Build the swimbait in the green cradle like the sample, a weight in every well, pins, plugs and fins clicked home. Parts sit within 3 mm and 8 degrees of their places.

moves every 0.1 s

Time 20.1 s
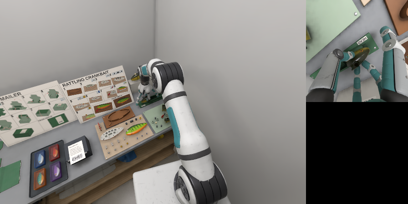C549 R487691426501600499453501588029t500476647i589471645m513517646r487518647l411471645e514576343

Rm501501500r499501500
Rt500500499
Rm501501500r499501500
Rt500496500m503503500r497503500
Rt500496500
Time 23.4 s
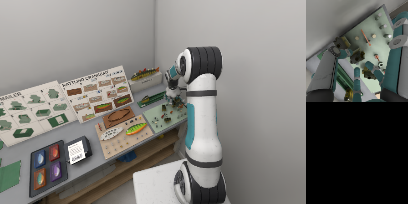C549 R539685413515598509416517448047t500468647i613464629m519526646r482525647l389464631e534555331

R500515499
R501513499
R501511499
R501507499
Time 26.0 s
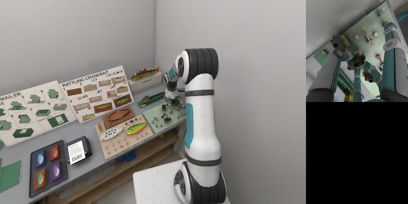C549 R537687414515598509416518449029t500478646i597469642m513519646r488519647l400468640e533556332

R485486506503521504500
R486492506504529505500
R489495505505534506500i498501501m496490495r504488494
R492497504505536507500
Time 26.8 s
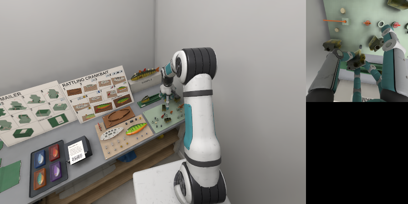C549 R527682418507599512410501543029t500477646i592470644m513519646r487518646l400468640e531556332

R493498503503537508500
R494498503502537508500
R494498502502537508500
R494498502502537508500i499500500r503488495
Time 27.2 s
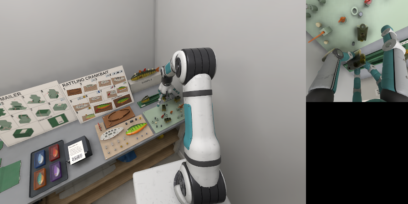C549 R524682420502599513448490585029t500477646i592470644m513519646r487518646l400468640e531556332

R493498503501537508500
R493498503500536508500i498500500m498490496
R494498502500536508500
R494498502500537509500
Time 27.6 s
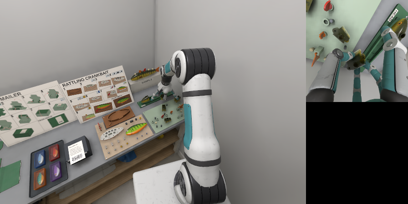C549 R521681422498599513502487599029t500477646i589471645m513519646r487518646l400468640e531557332

R494498502500537509500
R494499502499537508500
R494499503498537508500
R494498503498537509500
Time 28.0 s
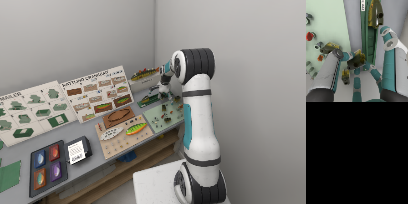C549 R517681423493599515557492582029t500477646i589471645m513519646r487518646l400468640e530557333

R494498503498536509500
R494498502498536509500
R494499502497537509500
R494499502496537509500
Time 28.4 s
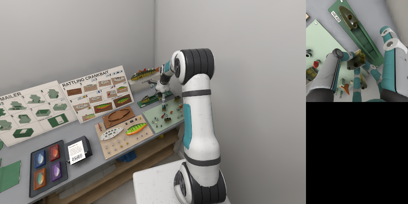C549 R514681425488598516592504539029t500477646i589471645m513519646r487518646l400468640e530558333

R493499503496536510500
R493499503496536510500
R493499502495536509500
R493500502494536509500m499489495r502487494
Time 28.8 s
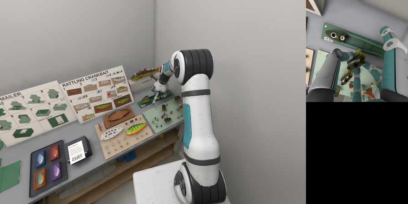C549 R511681426484597517597519484029t500477646i589471645m513519646r487518646l400468640e530558334

R493500503494536510500
R492499503494536510500
R492499504494535510500
R491500504493534509500
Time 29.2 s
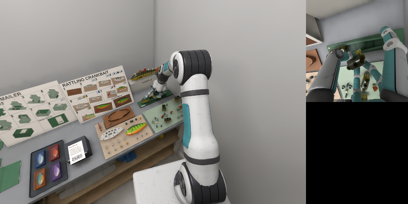C549 R507681428479596518571528435029t500477646i589471645m513518646r487518646l400468640e530560335

R490501504494530508500
R487504505496518505500
R485506506499507502500
R490504504500502501500
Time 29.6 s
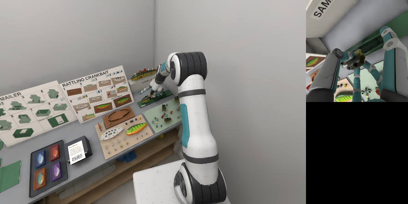C549 R501683431477595519546528416029t500477646i589471645m513518646r487518646l400468640e527562337

hold
hold
hold
R499504498
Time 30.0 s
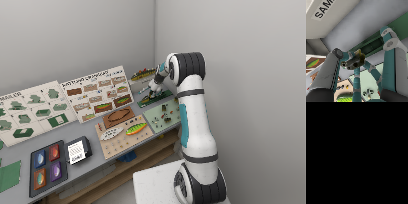C549 R500683431477595519545528415029t500477646i589471645m513518646r487518646l400468640e527563338

R497508496501500500500
R498507496
R500503498
R502502497
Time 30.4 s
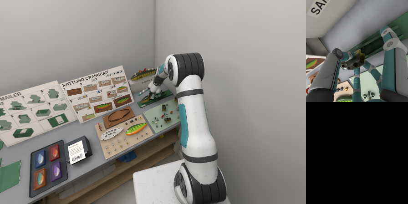C549 R499686430477595520545529416029t500477646i589471645m513518646r487518646l400468640e526564338

R502502497499500500500
R500501499496500499500
R498501501494500497500
R495502502493500496500
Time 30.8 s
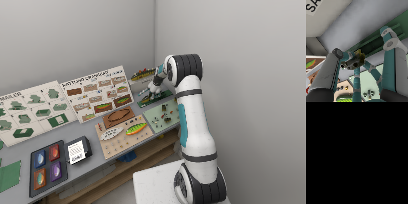C549 R499687430478596516546525415029t500477646i589471645m513518646r487518646l400468640e526566340

R495503502493500496500m500490496r501488495
R497503501495500497500
R499502500
R501502499
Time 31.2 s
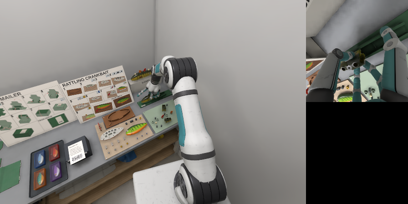C549 R497689430483598507547515413029t500477646i589471645m513518646r487518646l400468640e524570342

R502502500
hold
R502500500501500499500
R500500499503500495500
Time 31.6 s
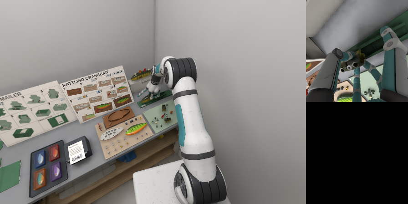C549 R498690431483598508547515413029t500477646i589471645m513518646r487518646l400468640e524571343

R497500497505500492500
R497500497504500494500
R498500498502500497500
hold
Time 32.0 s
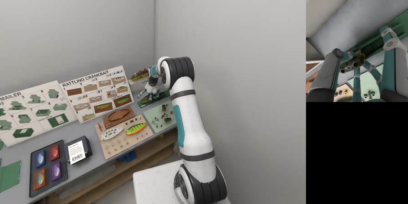C549 R497691430492599513548515414029t500477646i589471645m513518646r487518646l400468640e521569341

hold
hold
Rt500507497m500495498r501494498
Rt500500501m500499500r500499500
Rt500499500m500501500r500501500
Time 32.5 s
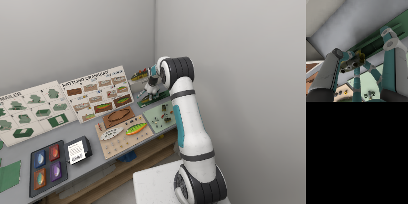C549 R497691430492599513548515414031t500475648i589471645m513519646r487518647l400468640e521569341

Rm501501500r499501500
Rt500500499
Rt500499500i502500499m502501500r498501500l499500499
Rt500497500m503503500r497503500
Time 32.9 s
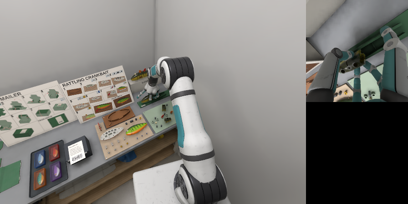C549 R497691430492599513548515414034t500474647i590471644m515520646r486520647l401468640e521569341

Rr496503500
Ri503499499r498502500l498499499
Ri512496493l493497495
R501492499i515495491r500501500l491497493
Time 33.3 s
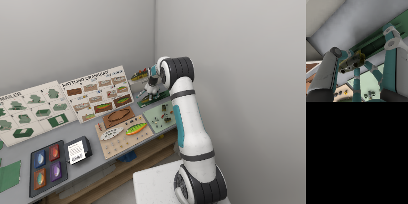C549 R497691430492599513548515414040t500472647i597468640m517523646r483522647l396466637e521569341

R501481499i515495490l494498495
R504476499500495499500t500497500i511496492m502503501r498503500l495498496
R510479498500487498500t500493500i507498494m504506501r496506500l496499496
R519485497499479497500t500490500m506508501r494508500l496499496
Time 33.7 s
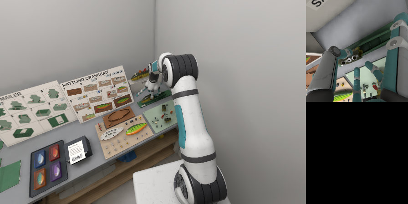C549 R499682429493599512560514421050t500467647i611464631m519526647r481526647l391464632e522565338

R528489495499472496500t500489500m506509500r494509500
R535493494500468495500t500489500m507509500r493509500l498499498
R538495493500466495500t500491500i502499498m506508500r495508500
R539497493499466496500
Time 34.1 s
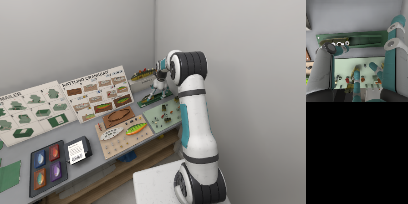C549 R514679427495600508591508459075t500454647i608465633m527536647r474537647l391465633e528562337

R539498493498466496500l496499496
R539498493498466496500i504499496r499501500
R538499493499466496500
R537501493499467497500
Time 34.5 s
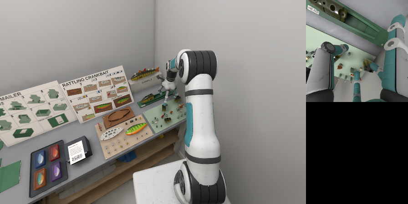C549 R531679424497600504600502509078t500453647i609465633m528538647r473538647l391465632e534560336

R534503493498467497500
R528504495498471497500
R519505497498478498500
R510505497499486499500
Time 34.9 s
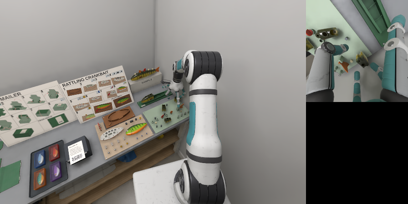C549 R541682422500600500589500546078t500453647i609465633m528538647r473538647l391465632e539561337

hold
R501499499500499500500
hold
hold
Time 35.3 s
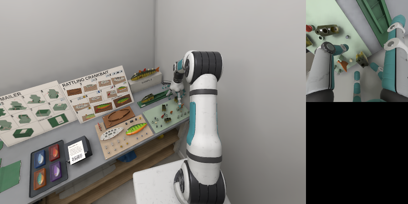C549 R542682422500600500587500548078t500453647i609465633m528538647r473538647l391465632e539562337

R500505499
R500512499
R500515499
R500514500
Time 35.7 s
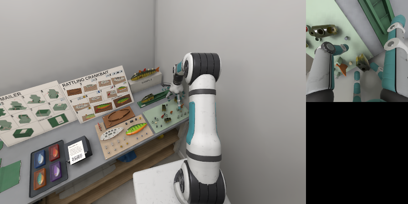C549 R542687422500600500588500548078t500453647i609465633m528538647r473538647l391465632e539564339

R501512499
R501510499t500503500m498498500r501498500
R500506499t500506500m496495500r503496500
R500502499t500509500m495493500r505493500
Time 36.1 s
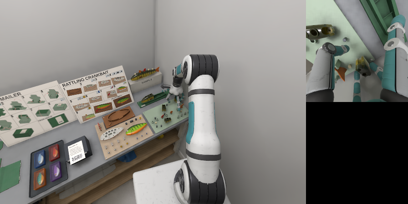C549 R542691422500600500588500548071t500457647i609465633m525535647r474536647l391465632e539566341

R500500499t500510500m494492500r506491500
Rt500511500m493491500r507491500
Rt500506500m493491500r507491500
Rt500506500m500500499r500501500
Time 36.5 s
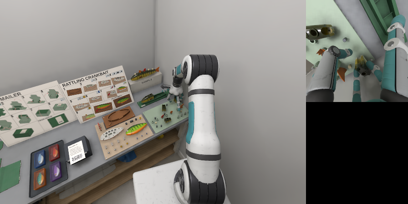C549 R542691422500600500588500548050t500468647i609465633m521526648r479526647l391465632e539566341

Rt500502499m497498499r502499499l497499497
R501500499t500504498i501499499m496498498r504498498l499500499
Ri499500501l502500501
Rt500503499i498501502m495496498r505496498l503501502
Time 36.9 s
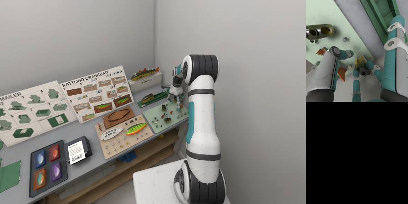C549 R542692422500600500588500548047t500472645i608465634m521525647r479526647l393465634e539566341

Ri498501502l502500501
Ri498501502r504498499
Rl498499498
Ri498500501l497499498
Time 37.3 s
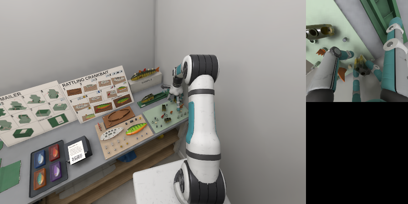C549 R542692422500600500588500548044t500474645i605466636m521524646r479525646l399467639e539566341

hold
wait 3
Ri504499497
hold
hold
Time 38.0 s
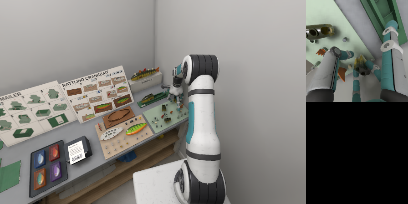C549 R542692422500600500588500548044t500474645i601467639m521523646r479525646l396466637e539566341

hold
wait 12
R498486498
R495473496
R485465490
